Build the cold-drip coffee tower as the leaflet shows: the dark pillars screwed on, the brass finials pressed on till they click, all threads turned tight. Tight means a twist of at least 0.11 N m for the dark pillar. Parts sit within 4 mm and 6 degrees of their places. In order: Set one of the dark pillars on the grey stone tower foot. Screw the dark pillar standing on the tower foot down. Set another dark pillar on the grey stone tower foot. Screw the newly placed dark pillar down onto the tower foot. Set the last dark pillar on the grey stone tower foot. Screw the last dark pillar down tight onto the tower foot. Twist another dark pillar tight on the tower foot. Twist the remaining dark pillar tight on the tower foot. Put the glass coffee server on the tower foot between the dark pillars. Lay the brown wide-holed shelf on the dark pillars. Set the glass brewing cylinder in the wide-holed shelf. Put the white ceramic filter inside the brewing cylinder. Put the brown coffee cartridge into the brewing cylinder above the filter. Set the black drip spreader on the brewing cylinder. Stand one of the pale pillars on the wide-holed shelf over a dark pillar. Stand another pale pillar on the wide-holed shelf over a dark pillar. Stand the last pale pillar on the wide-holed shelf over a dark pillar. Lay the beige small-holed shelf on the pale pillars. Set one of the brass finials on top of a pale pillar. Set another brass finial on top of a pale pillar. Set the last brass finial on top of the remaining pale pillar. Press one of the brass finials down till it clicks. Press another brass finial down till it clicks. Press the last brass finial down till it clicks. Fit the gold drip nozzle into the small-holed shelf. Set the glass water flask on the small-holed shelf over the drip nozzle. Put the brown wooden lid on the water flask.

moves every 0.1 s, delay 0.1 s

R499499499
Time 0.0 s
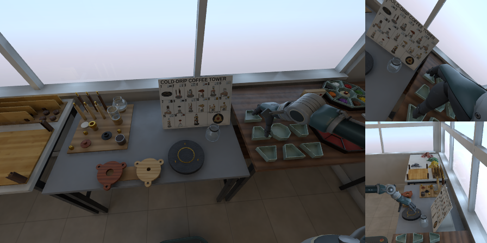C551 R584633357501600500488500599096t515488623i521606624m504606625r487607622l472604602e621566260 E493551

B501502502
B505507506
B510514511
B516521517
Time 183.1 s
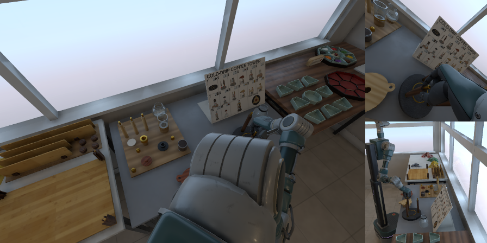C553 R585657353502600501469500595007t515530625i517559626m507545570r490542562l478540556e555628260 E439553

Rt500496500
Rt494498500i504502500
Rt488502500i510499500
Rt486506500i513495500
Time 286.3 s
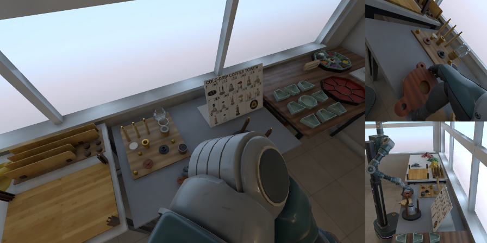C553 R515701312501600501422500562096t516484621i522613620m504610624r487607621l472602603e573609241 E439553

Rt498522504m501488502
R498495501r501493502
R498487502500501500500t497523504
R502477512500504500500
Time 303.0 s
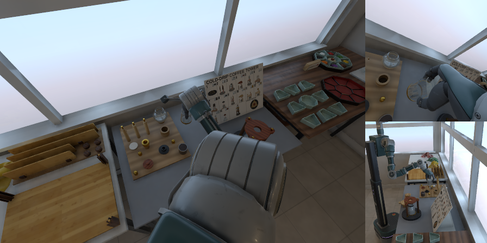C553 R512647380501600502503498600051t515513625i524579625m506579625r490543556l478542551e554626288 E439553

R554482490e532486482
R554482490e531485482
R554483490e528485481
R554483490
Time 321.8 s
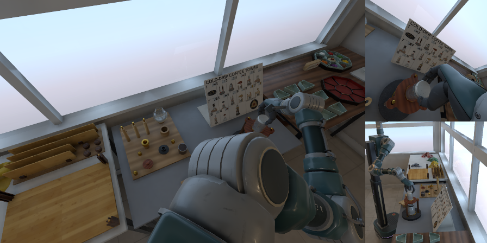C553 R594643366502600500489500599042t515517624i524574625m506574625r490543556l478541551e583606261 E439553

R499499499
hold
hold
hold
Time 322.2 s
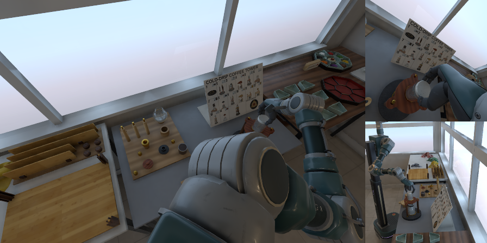C553 R594643366502600501489500599042t515517624i524573625m506573625r490543556l478541551e583606261 E439553

hold
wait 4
Rt501508499i499496499m500497499
Rt500499500i500499500m500499500
Ri500501500m500501500
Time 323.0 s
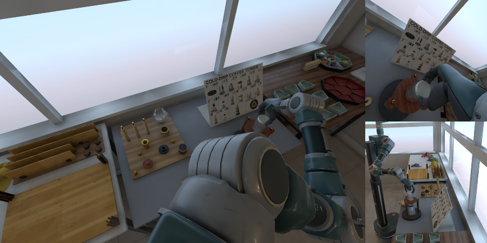C553 R594643366502600500489500599042t515516624i524574625m506574625r490543556l478541551e583606261 E439553

Rt500499500i500502500m500502500
Rt500499500i500503500m500503500
Rt500498500i500503500m500503500
Rt500493500i500509500m500509500r500498503l500500502
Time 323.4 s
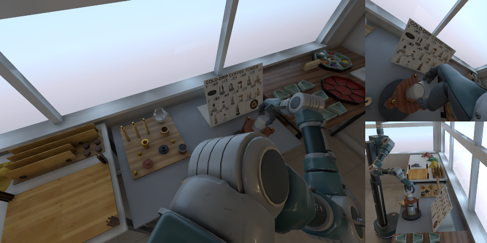C553 R594643366502600500489500599047t515514624i524576625m506576625r490543556l478541551e583606261 E439553

Ri500509500m500510500r500497504l500499503
Rr500498507l501498506
Rl500499504
Rr500500504
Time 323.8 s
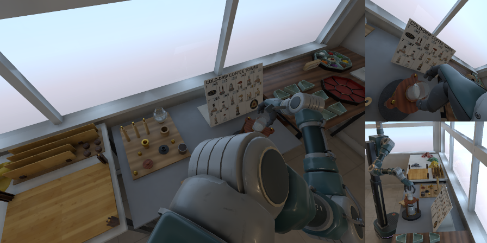C553 R594643366502600500489500599062t515508624i524585625m506586625r490540561l478540555e583606261 E439553

Rr500500502l500500502
R497496500r500500502
R495489499r500500502
R485488498l501500502
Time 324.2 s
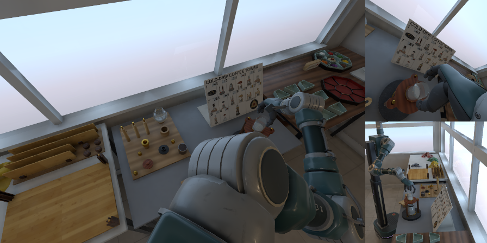C553 R593641366502600500489500599063t515507624i524585625m506586625r490540565l478539558e583605261 E439553

R468495496
R454505495
R447511495
R447516494
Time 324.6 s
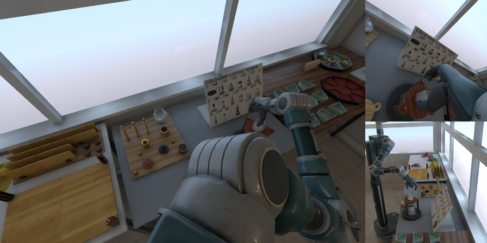C553 R580641365502600501489500599063t515507624i524585625m506586625r490540566l479539559e581607260 E439553

R448519494
R448521494
R448521494
R448522494
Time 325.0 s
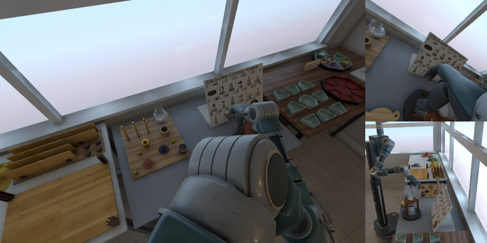C553 R558649363502600501489499599063t515507624i524585625m506586625r490540566l479540559e573615258 E439553

R449522494500499501500e471521499
R449523494
R449523494e477515501
R450524495e492505505
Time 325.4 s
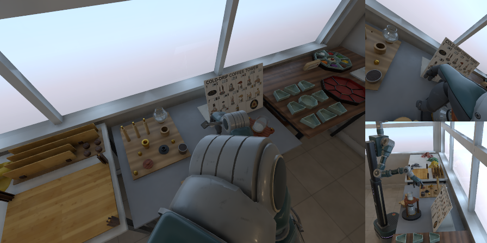C553 R537659360501600501489499599063t515507624i524585625m506586625r490540566l479540559e561624256 E439553

R452525494e503499510
R452525494e506499515
R452526494e504501519
R455528494e502501522
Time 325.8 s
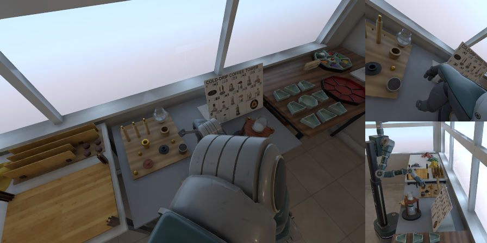C553 R514671358501600501489499599063t515507624i524585625m506586625r490540566l479540559e560626262 E439553

R460530494e502500525
R470528496e500500521
R483523497e496502511
R493516498e495503503
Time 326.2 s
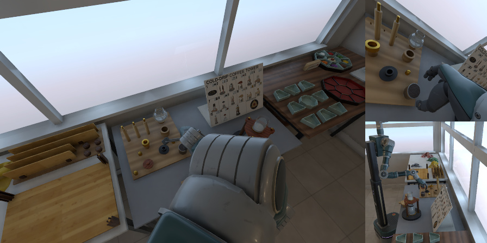C553 R502682357501600501488499599063t515507624i524585625m506586625r490540566l479540559e560626268 E439553

Re497502500
hold
hold
hold
hold
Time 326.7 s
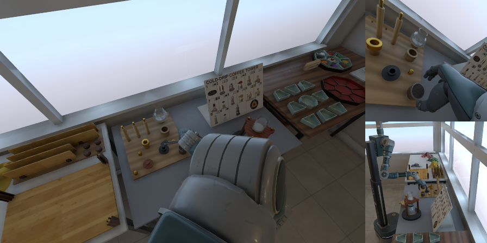C553 R501684356501600501488499599063t515507624i524585625m506586625r490540566l479540559e559627269 E439553

R501500499
R502500499
hold
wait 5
R498504499t500506500i500494500m500495500
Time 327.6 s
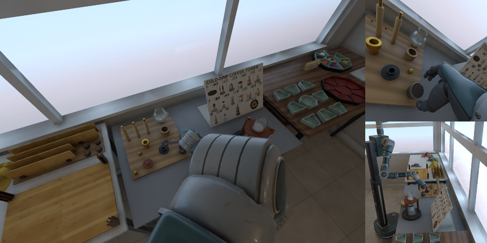C553 R502684356501600501488499599063t515507624i524585625m506586625r490540566l479540559e559626269 E439553

R497509499
R497515499m500495500
R498518499t500504500i500495500m500495500e499500506
R499516499t500504500i500495500m500495500e501499507
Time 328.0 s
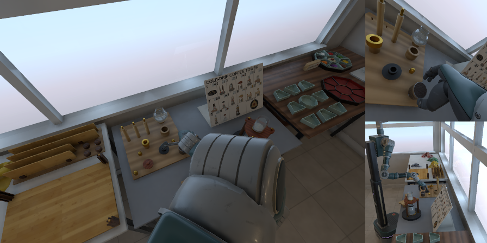C553 R501689356501600501489499599053t515513624i524580625m506581625r490540566l479540559e557627268 E439553

R500512500t500504500i500495500m500495500e500500504
R500506499t500504500i500495500m500495500e498501501
Rt500499500i499500500m500495500e499500501
Rm500495500
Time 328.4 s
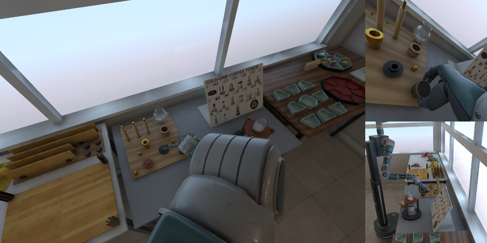C553 R501693356501600501488499599045t515515624i524575625m506575625r490540566l479540559e557627270 E439553

Rt500503500i499498500m500499500
Rt501511499i500495499m500498499r500500498l500500499
R499500499t501517498i500493499m500496499r500500497l500500497
Ri500493499m500495498
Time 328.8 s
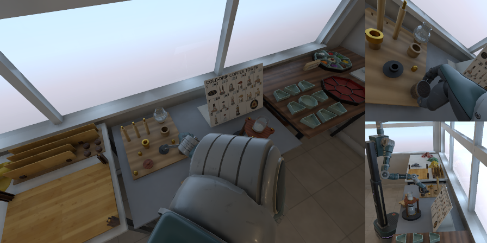C553 R501694356501600501488499599043t515516624i524575625m506574625r490540565l479540559e557627270 E439553

Rt501516498i499492499m500493498r500500497
Ri499491499r500500497l501501498
Rl501501498
R500499499r500500497l501501498
R501492499l500500498
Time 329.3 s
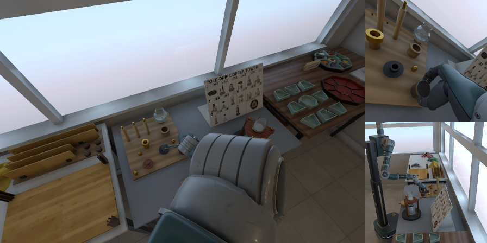C553 R501694356501600501488499599042t515517625i524574626m506574625r490540561l479540555e557627270 E439553

R503482500r500501497l500500498
R513471501
R525464502r500501498l500501498
R535461503
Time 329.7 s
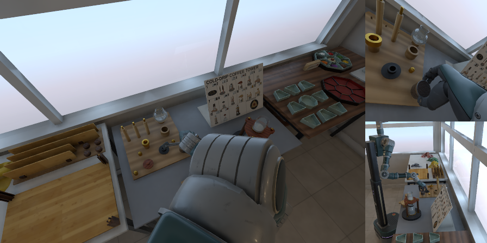C553 R504687356501600501489499599042t515517625i524574626m506574625r490541558l479541553e561625269 E439553

R540462504
R543464504500501499500r499501499l500501499
R543464504e535467500
R543465505e535463500
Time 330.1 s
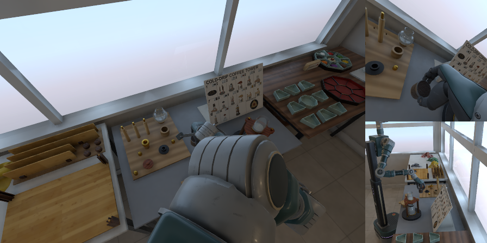C553 R522669358501600501489499599042t515517625i524574626m506574625r490542557l478542551e578611269 E439553

R543465505e526470493
R543466505e513484484
R543466504e503495480
R543466504e498501482
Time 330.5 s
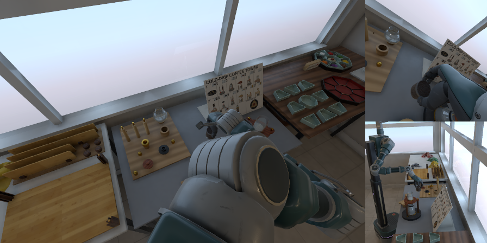C553 R537656360501600501489499599042t515517625i524574626m506574625r490542556l478542551e585603265 E439553

R543467504e495505486
R544468504e492509492
R545469505500500500500e495506498
R545469505e496505504
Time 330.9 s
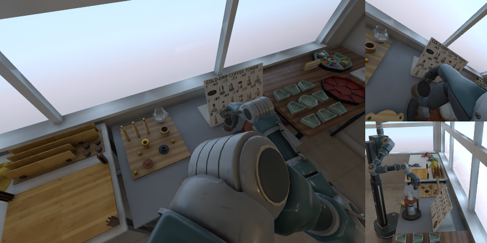C553 R557642362502600501489499599042t515517625i524574626m506574625r490542556l478542551e583605259 E439553

R545470505e496507509
R546472504e502499511
R547476505e505496513
R547485505e503498514
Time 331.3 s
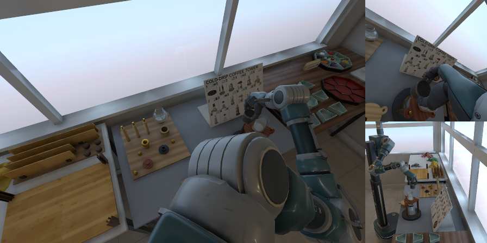C553 R576630364501600501489499599042t515517625i524574626m506574625r490542556l478542551e582606261 E439553

R542497504e502499512
R526509502
R510515501
R500511499
